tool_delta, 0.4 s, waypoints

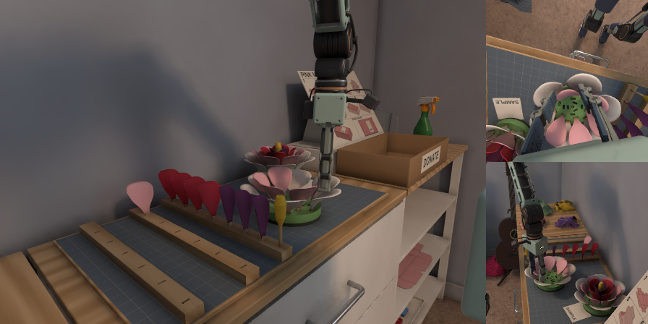R 171 208 659, -4 100 1, -26 0 -97, 53. Base. Camera 1108, -1 25 97, 100 3 0

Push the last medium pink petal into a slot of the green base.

R500500500500500500514 B500500500
